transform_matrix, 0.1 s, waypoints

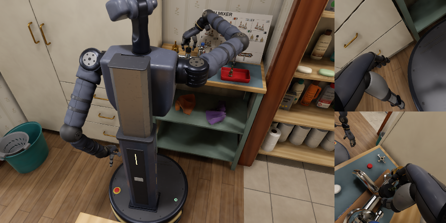R 564 -163 973, 0 -1 -100, -20 98 -1, 26, tips 15 19 124, 15 75 125, 7 44 74, -10 40 66, -22 40 59. L 68 242 409, 0 0 -100, -100 0 0, 96, tips 15 12 123, 21 -106 124, 4 -106 125, -13 -107 122, -28 -104 102. Base. Camera -770 -228 1673, 72 10 -68, 16 -99 1
right matrix: -0.979 -0.203 -0.003 0.564 -0.203 0.979 -0.009 -0.163 0.005 -0.008 -1.000 0.973; gripper: 0.026; thumb: 0.015 0.019 0.124; index: 0.015 0.075 0.125; middle: 0.007 0.044 0.074; ring: -0.010 0.040 0.066; little: -0.022 0.040 0.059
left matrix: 0.000 -1.000 -0.001 0.068 -1.000 0.000 0.000 0.242 0.000 0.001 -1.000 0.409; gripper: 0.096; thumb: 0.015 0.012 0.123; index: 0.021 -0.106 0.124; middle: 0.004 -0.106 0.125; ring: -0.013 -0.107 0.122; little: -0.028 -0.104 0.102
base: 0.000 0.000 0.000

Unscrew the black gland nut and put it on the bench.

right matrix: -0.916 0.400 -0.001 0.564 0.400 0.916 -0.003 -0.163 0.000 -0.003 -1.000 0.973; thumb: 0.016 0.019 0.124; index: 0.014 0.075 0.125; middle: 0.007 0.044 0.073; ring: -0.010 0.040 0.065; little: -0.021 0.039 0.059
left matrix: 0.000 -1.000 0.000 0.067 -1.000 0.000 0.000 0.242 0.000 0.000 -1.000 0.408
